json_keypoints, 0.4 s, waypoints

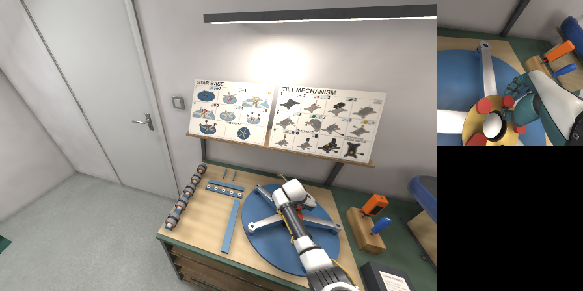R 429 -514 114, 0 0 -100, 10 -100 0, 27, tips 15 26 124, 24 67 126, 6 68 125, -10 42 57, -22 41 52. Base. Head -13 35. Camera 78 -24 817, 80 -18 -58, -22 -98 0
{"arm": {"points": [428.9, -514.9, 233.7, 426.4, -491.1, 113.8, 430.9, -537.5, 113.6], "thumb": [14.7, 25.8, 123.9], "index": [24.4, 67.3, 125.5], "middle": [5.8, 67.6, 124.6], "ring": [-9.8, 42.2, 57.0], "little": [-22.3, 41.2, 52.0]}, "base": [0.0, 0.0, 0.000], "head": [-0.222, 0.614]}

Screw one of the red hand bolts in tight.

{"arm": {"points": [428.1, -515.3, 233.2, 407.7, -499.9, 113.4, 447.1, -528.8, 113.0], "thumb": [14.7, 24.8, 124.9], "index": [23.4, 68.9, 125.5], "middle": [5.8, 68.8, 125.6], "ring": [-9.8, 40.9, 63.6], "little": [-20.9, 39.7, 56.8]}}
